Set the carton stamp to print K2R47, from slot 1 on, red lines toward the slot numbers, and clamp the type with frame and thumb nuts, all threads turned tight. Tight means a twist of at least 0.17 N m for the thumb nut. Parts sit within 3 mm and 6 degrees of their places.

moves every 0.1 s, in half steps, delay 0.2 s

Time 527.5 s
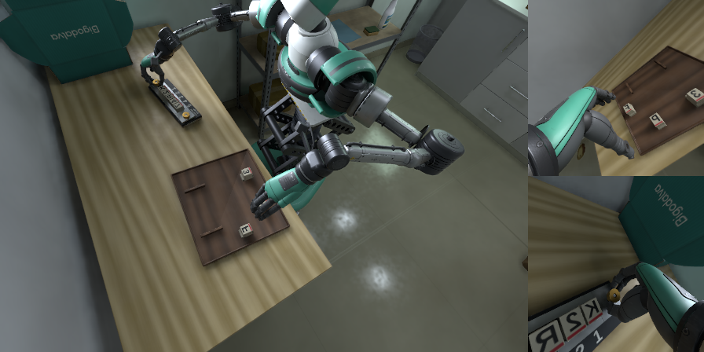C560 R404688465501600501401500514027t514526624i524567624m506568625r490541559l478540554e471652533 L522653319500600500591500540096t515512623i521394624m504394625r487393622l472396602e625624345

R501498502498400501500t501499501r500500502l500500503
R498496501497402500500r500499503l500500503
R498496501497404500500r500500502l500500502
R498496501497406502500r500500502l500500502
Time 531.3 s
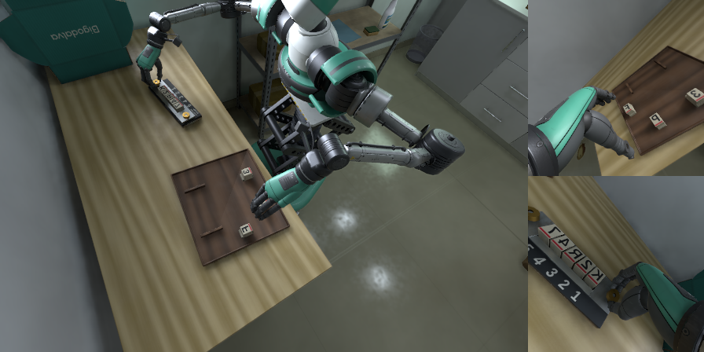C560 R404688465500600500442500419019t512529624i524563625m507564625r490542556l478542551e476644545 L522653319500600500591500540096t515512623i521394624m504394625r487393622l472396602e625624345

R499500498500512500500
R499500498500512500500t511527490
R500500500500510500500
R500500500500510500500
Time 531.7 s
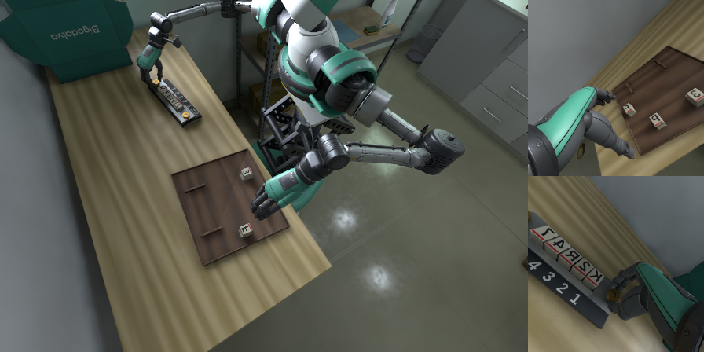C560 R404688465500600500436500423019t512529624i524563625m507564625r490543556l478542551e477644545 L522653319500600500591500540096t515512623i521394624m504394625r487393622l472396602e625624345

R499500498500512500500
R500500500500512500500
R500500500500510500500
R499500498500510500500
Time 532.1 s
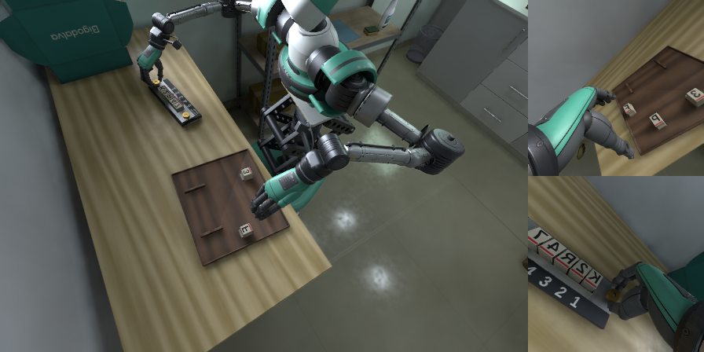C560 R404688465500600500430500428019t513529624i524563625m507564625r490543556l478542551e477644545 L522653319500600500591500540096t515512623i521394624m504394625r487393622l472396602e625624345

R499500498500512500500t512528490
R500500500500512500500
R500500500500496500500
hold
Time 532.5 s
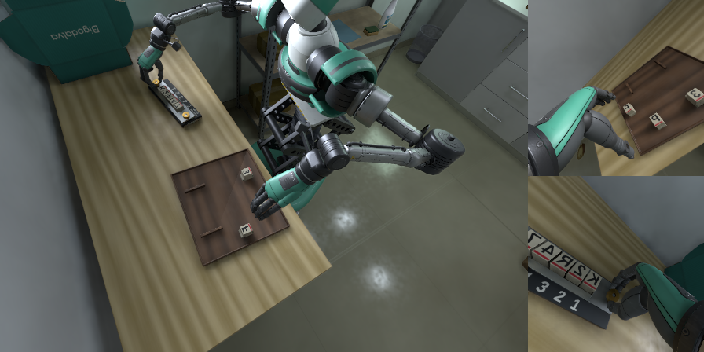C560 R404688465500600500425500433019t513529624i524563625m507564625r490543556l478542551e477644546 L522653319500600500591500540096t515512623i521394624m504394625r487393622l472396602e625624345

hold
hold
hold
R500500497500486500500
R500500497500470500500t509521493i498490497m499490496
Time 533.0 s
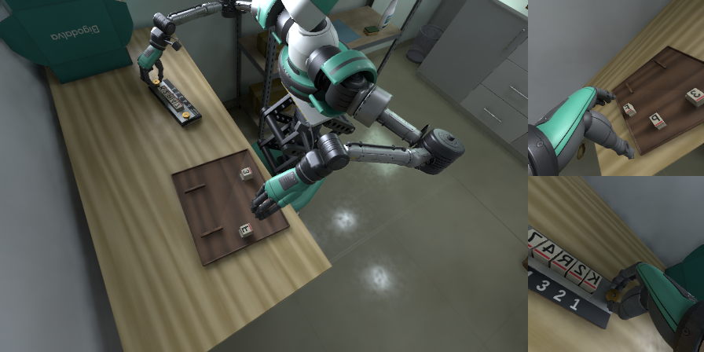C560 R404688466500600500427500432019t514529625i524564625m507564625r490543556l478542551e477644546 L522653319500600500591500540096t515512623i521394624m504394625r487393622l472396602e625624345

R502500499500466500500t503507498i500497499m500497499
R502498499498470501500t498500500i501500500m500501500
R502498499498482501500t498499500i500501500m500502500
R502496499500494500500t498499500i500501500m500503500
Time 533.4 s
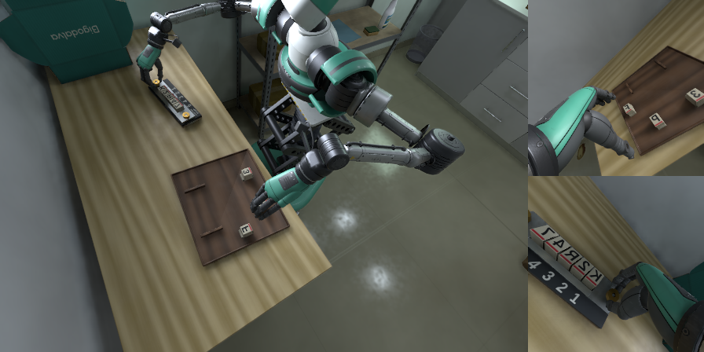C560 R404688466500600500440500420020t516529625i524564625m507563625r490543556l478542551e477644545 L522653319500600500591500540096t515512623i521394624m504394625r487393622l472396602e625624345

R502482499t499499500i499503500m500503500
R505464496t499495499i500506500m500506500r500499501l500499501
R518452481500496500500t500495499i500504500r500497503
R539452459500490500500t500499500i500501500m500501500r500498506l501498505
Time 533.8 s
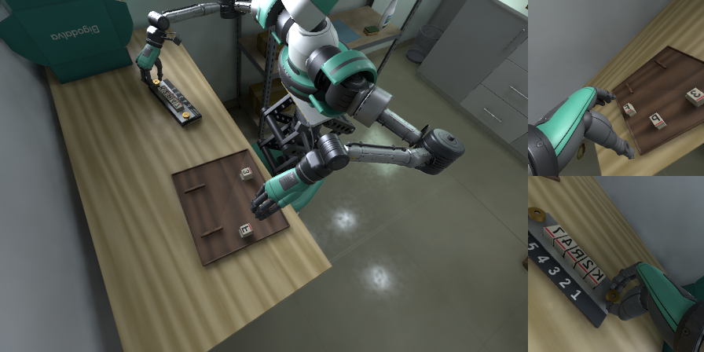C560 R404686465500600500447500415025t514526625i524566625m507566625r490543556l478542551e476644544 L522653319500600500591500540096t515512623i521394624m504394625r487393622l472396602e625624345

R558464434500474500500t501499500i500501500m500501500r500499504l501499503
R569480420502458499500r500500503l501499506
R576492415500446500500r500500502
R576498415500442500500r500500502l500499504e473518450
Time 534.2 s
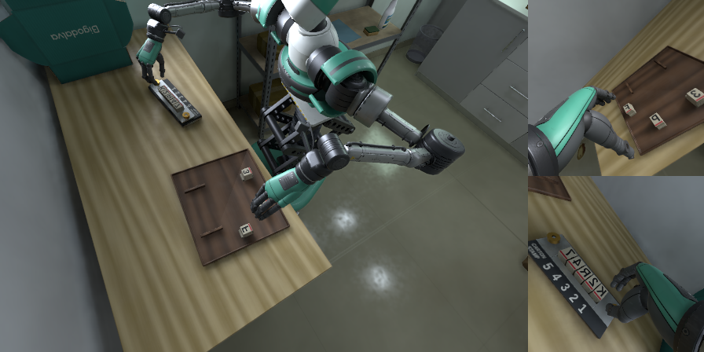C560 R412677457500600500455500411032t514523624i524570625m507570625r490540561l479540555e474643542 L523653319500600500591500540096t515512623i521394624m504394625r487393622l472396602e625624345

R574500414500440500500r500500502l500500502e470516442
R574502414500444500500r500500502l500500501
R569508423500458500500r500500502
R558512434499474498500r500500502
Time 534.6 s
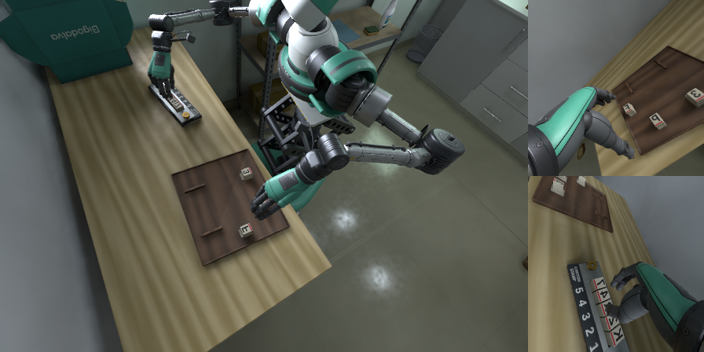C560 R428676438500600500496500400034t515522624i524571625m507571625r490540563l479539559e468647531 L522653319500600500591500540096t515512623i521394624m504394625r487393622l472396602e625624345

R541518455499486498500
R523522474
R510520490
R503516498
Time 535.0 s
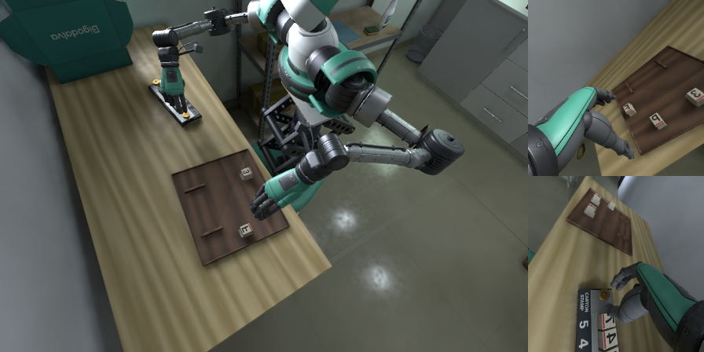C560 R440679423500600500519500402034t515522624i524571625m507571625r490540566l479539559e465651520 L522653319500600500591500540096t515512623i521394624m504394625r487393622l472396602e625624345

R500510500
R498506501
hold
hold
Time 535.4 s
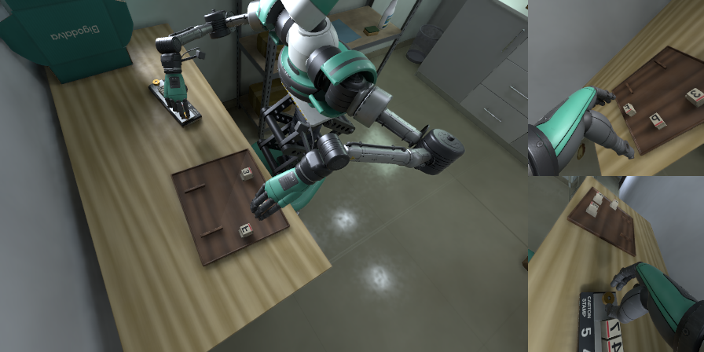C560 R442682422500600500519500402034t515522624i524571625m507571625r490540566l479539559e465653520 L522653319500600500591500540096t515512623i521394624m504394625r487393622l472396602e625624345

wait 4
R500500500500498500500
R500504500500484500500
R500508500500470500500
R500510500500466500500
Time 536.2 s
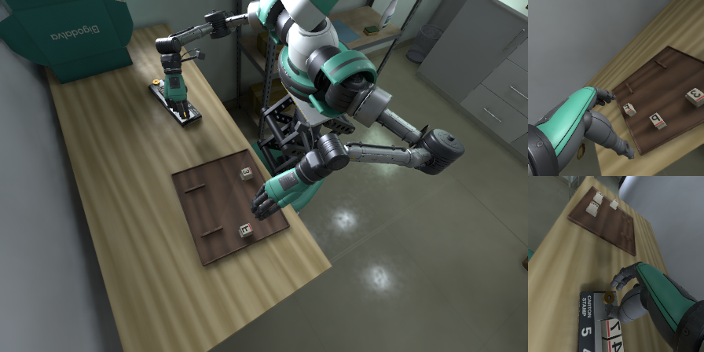C560 R441683422500600500520500402034t515522624i524571625m507571625r490540566l479539559e465653520 L522653319500600500591500540096t515512623i521394624m504394625r487393622l472396602e625624345

R500512500500464500500
R500512500500466500500t500502500i500497500m500498500
R500510500500478500500t500507500i500495500m500492500
R500510500t500510500i500495500m500495500
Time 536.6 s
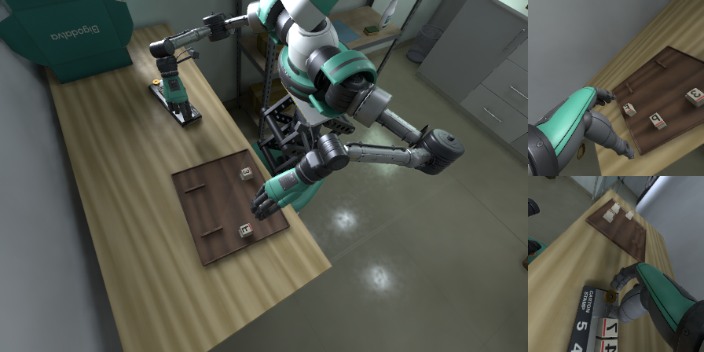C560 R441685422500600500543500410034t515522624i524571625m507571625r490540566l479539559e464654515 L522653319500600500591500540096t515512623i521394624m504394625r487393622l472396602e625624345

R501508502t500504500i500495500m500495500
R501506502t500498500i500495500m500495500
R500504500500504500500t501505499i500498499m499497499
R500504500500508500500t502516496i499495498m499494497r500500498l500500498
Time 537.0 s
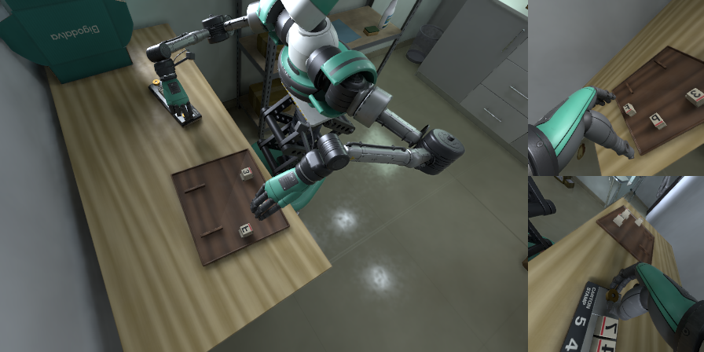C560 R441687422500600500552500414023t515528625i524565626m507566625r490540566l479539559e464654513 L522653319500600500591500540096t515512623i521394624m504394625r487393622l472396602e625624345

R498502501500522500500t503526492i498492497m499491496r500500497l501500497
R500502500500540500500t503526491i498490497m500490496
R500500500500546500500t503525491i498489497m500489496r500500497l501501497e511496537
R500500500500540500500t505525491r500500497
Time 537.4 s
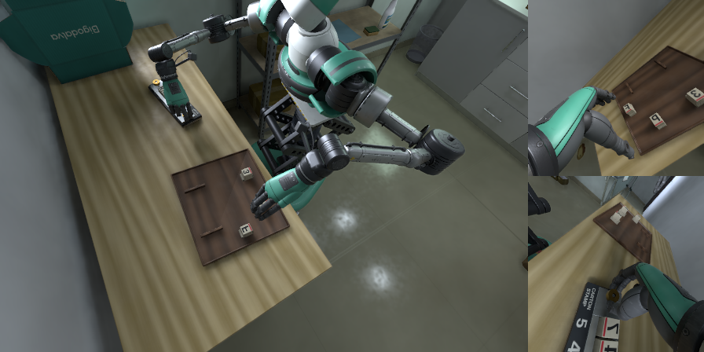C560 R441688422500600500545500411019t515529624i524563625m506564625r490540564l479539558e465655515 L522653319500600500591500540096t515512623i521394624m504394625r487393622l472396602e625624345

R499500498500534500500m499487495l500500498
R499502498500532500500t509524491r500500497l500500498
R500502500500532500500
R500500500500532500500t510525491r500501497l500501498
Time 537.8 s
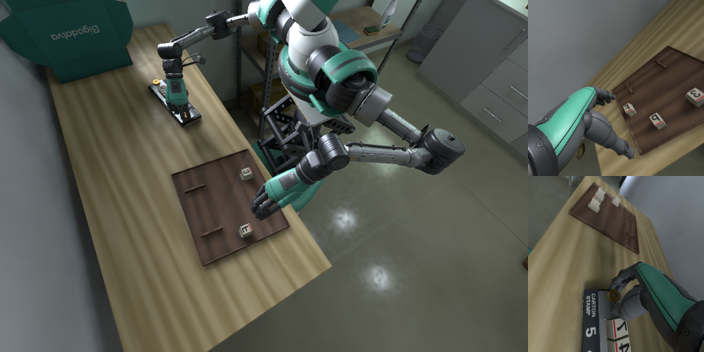C560 R442687422500600500517500401018t510530624i524562625m507565625r490540561l479540555e467654521 L523653319500600500591500540096t515512623i521394624m504394625r487393622l472396602e625623345

R500502500500530500500
R501502502500530500500t511525491l500501498
R501502502502530499500t512525491m499486494r499501499
R501502502502530499500
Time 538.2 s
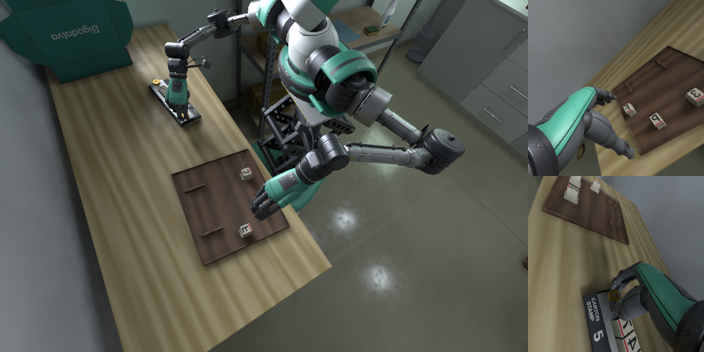C560 R441687422500600500494500400018t510530623i524562625m506565625r490541558l479541552e468655524 L522653319500600500591500540096t515512623i521394624m504394625r487393622l472396602e625624345

R501502502500532500500
R501502502500532500500t513524491r500501499
R501502502502530499500
R501502502502530499500
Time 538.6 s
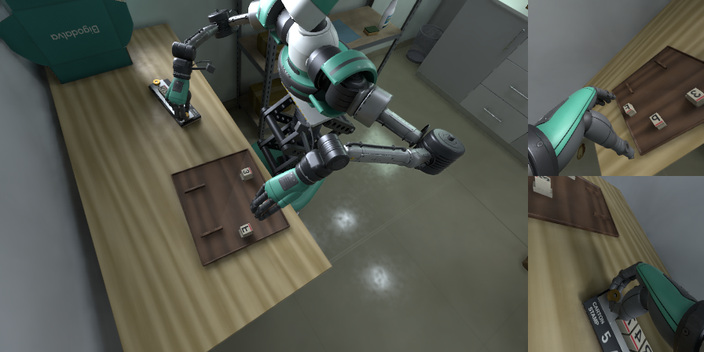C560 R441687422500600499471499404018t511530623i524562625m506565625r490541557l478541551e469655526 L522654319500600500591500540096t515512623i521394624m504394625r487393622l472396602e625624345

R501502502503532500500
R500502503503532500500t514525491i498489496r500501499
R500502503500532500500
R501502502500532500500
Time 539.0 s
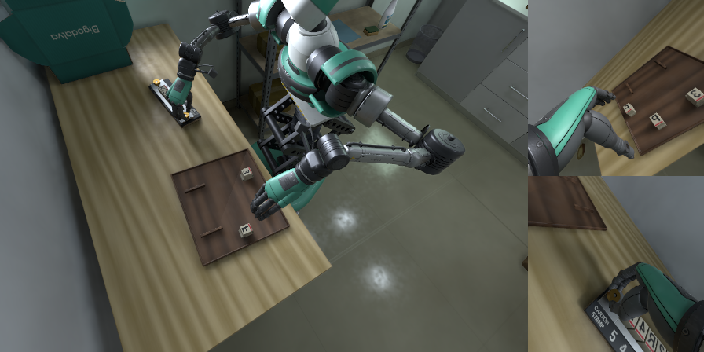C560 R441687422500600500451500413018t510530623i524562625m506565625r490542556l478541551e469656525 L522653319500600500591500540096t515512623i521394624m504394625r487393622l472396602e625624345

R501502502502532499500
R501502502502532499500t516525491i497489496
R500502503502532499500
R500502503502532499500
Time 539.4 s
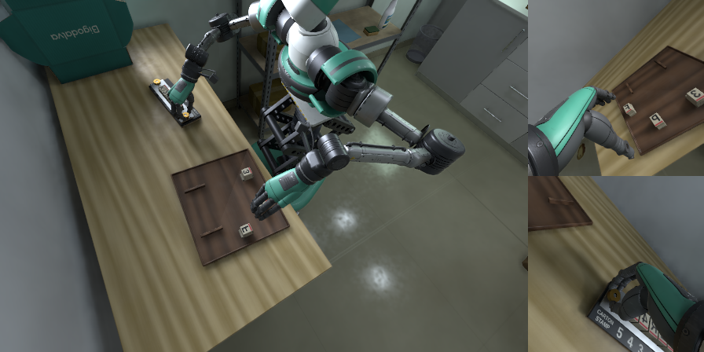C560 R441687422500600499433499426018t510530623i525562625m506565625r490543556l478541551e469658523 L522653319500600500591500540096t515512623i521394624m504394625r487393622l472396602e625624345

R501502502502532499500t518525491e494506479
R501502502502532499500
R500502503503534500500
R500502503503534500500t507523491m499484493
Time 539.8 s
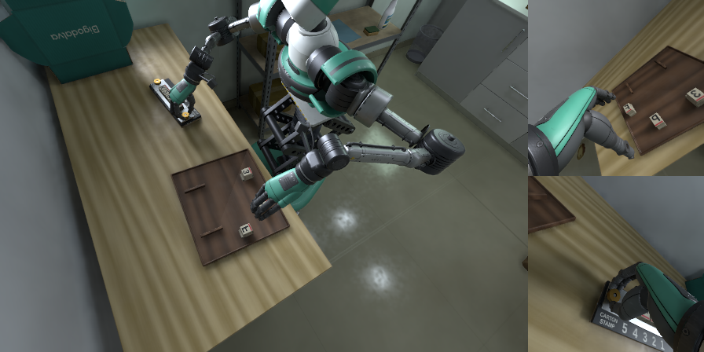C560 R441687422500600499418500443019t511530624i525562625m506566625r490543556l478541551e469660519 L522654319500600500591500540096t515512623i521394624m504394625r487393622l472396602e625624345

R500500503500532500500t492513495m500488496
R501500502500530500500
R503498500502522499500t492508497i500494498
R501498502502512499500t493506498i500493499m500494498
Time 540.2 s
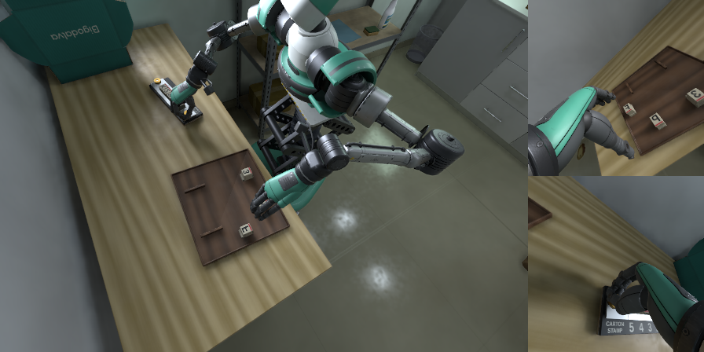C560 R441688422500600499407500464000t526547619i522556623m505557622r490543556l478541551e469662514 L522654319500600500591500540096t515512623i521394624m504394625r487393622l472396602e625624345

Rt494502500i500495499m500497499
Rt495498501i500496499m500499500
R503500500t495496502i500497500m500500501
Rt495496502i500498500m500501501r500500501
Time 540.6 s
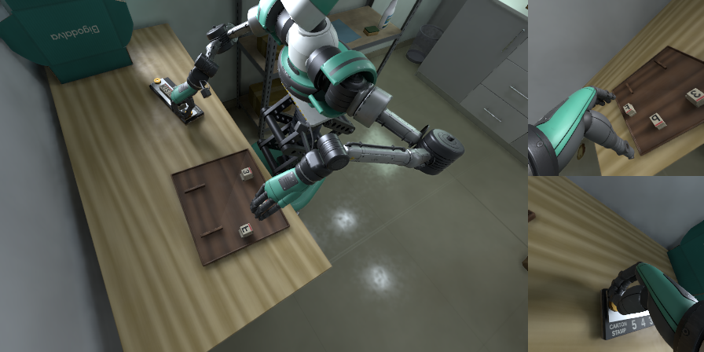C560 R441688422500600500403500475000t521547620i523557624m506554622r490543556l478541551e468663511 L522653319500600500591500540096t515512623i521394624m504394625r487393622l472396602e625624345

R501498502500500500500t496492503i499500500m500503502r500499504l500500503
R500494503t496488504i500503501m500506502r500498509l501498507
R500490503t496488503i500504500m501506501r500499506l500499505
R501486502t496488503i501504501
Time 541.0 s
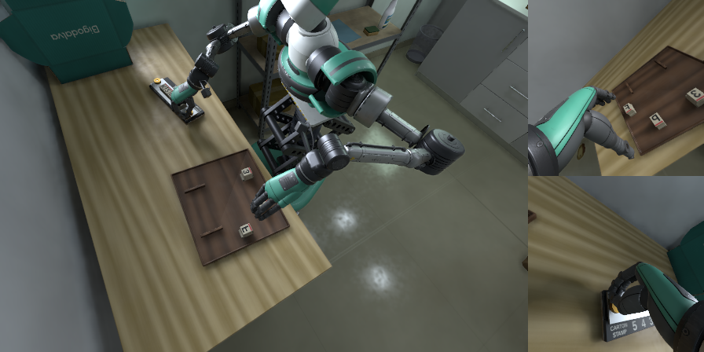C560 R441687422500600500403500475000t519545621i523557625m506555624r490542557l478541552e468663511 L522654319500600500591500540096t515512623i521394624m504394625r487393622l472396602e625624345

R501482502500500500500t496489502i500502500m500502500r500500502l500500502
R501484502t496487501i500505500m500505500
R500490503t496483500i500509500m500510501
R500494503t496484499r500499501l500500501
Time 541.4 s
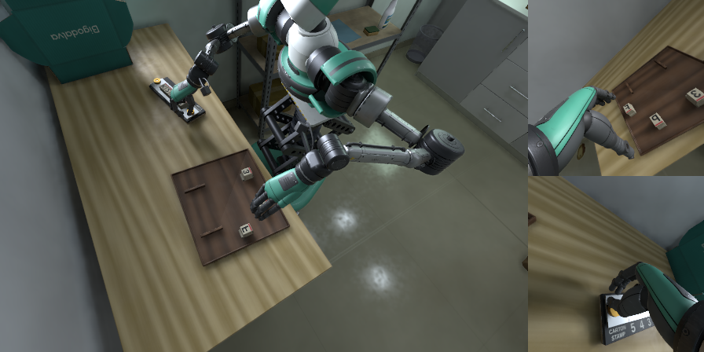C560 R441685422500600500403500475012t517533624i524561625m507561625r490541563l478540557e468662510 L522653319500600500591500540096t515512623i521394624m504394625r487393622l472396602e625624345

Rt499494499m500505500r500499501
Rt501503500l500499501
Rt502506501
Rt502505500
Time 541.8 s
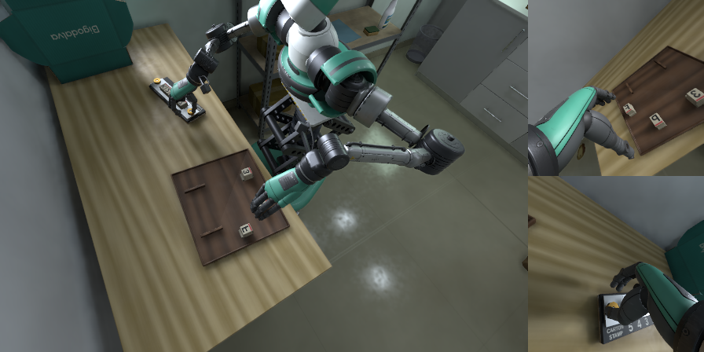C560 R441684422500600500403500475038t513517624i524570625m507570626r490540565l478540559e468662510 L522653319500600500591500540096t515512623i521394624m504394625r487393622l472396602e625624345

hold
hold
R507498509
R515496519
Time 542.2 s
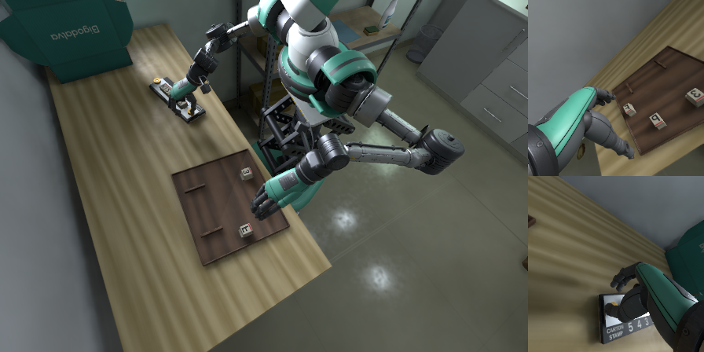C560 R441684422500600500403500475032t515523624i524570625m506570625r490540566l478539560e468662510 L522653319500600500591500540096t515512623i521394624m504394625r487393622l472396602e625624345

R519496524
R516498520
R510500513
R504500505500498500500
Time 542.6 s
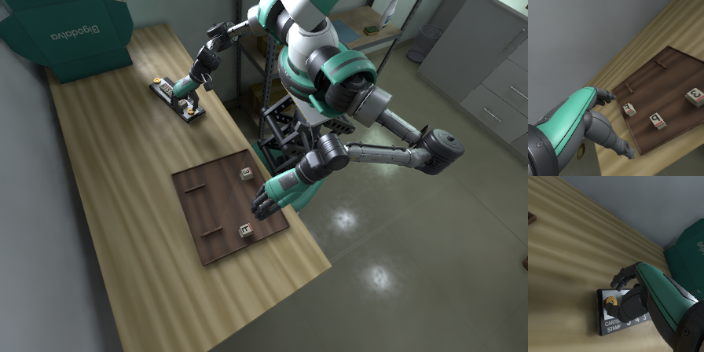C560 R444683426500600499403500475031t515524624i524570625m506570625r490540566l478539560e468662513 L522653319500600500591500540096t515512623i521394624m504394625r487393622l472396602e625624345

hold
hold
hold
hold
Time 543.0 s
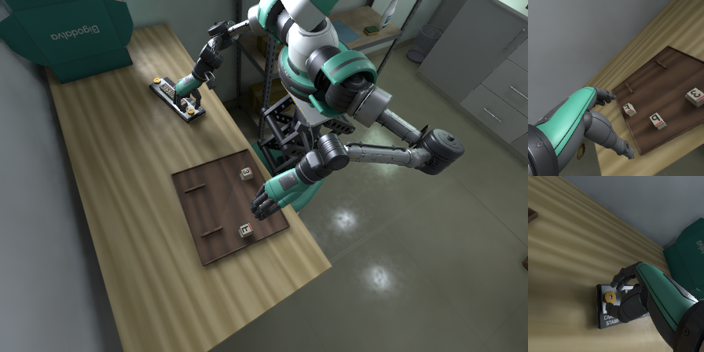C560 R445683427500600500403500474031t515524624i524570625m506570625r490540566l478539560e469662515 L522653319500600500591500540096t515512623i521394624m504394625r487393622l472396602e625624345

R500498500500470500500e499482528
R500500500500436500500
R500500503500410500500
R501500502500394500500
R500498500498388501500
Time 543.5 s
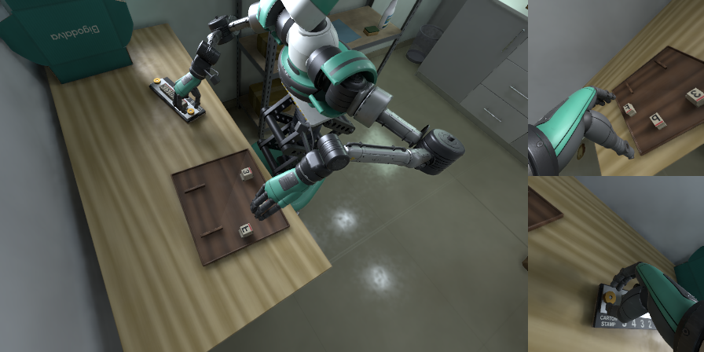C560 R445683427500600500416501445031t515524624i524570625m506570625r490540566l478539560e469659521 L522653319500600500591500540096t515512623i521394624m504394625r487393622l472396602e625624345

R500496500497386500500
R497496500497386500500
R497496500497390500500
R500496500497402500500
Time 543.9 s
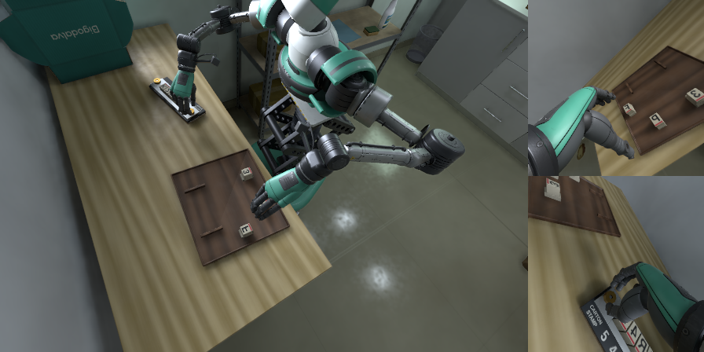C560 R445683427500600502484502401031t515524624i524570625m506570625r490540566l478539560e470653530 L522653319500600500591500540096t515512623i521394624m504394625r487393622l472396602e625624345

R500498500497420500500
R500500500497448500500
R500498500500472500500
R500498500500486500500
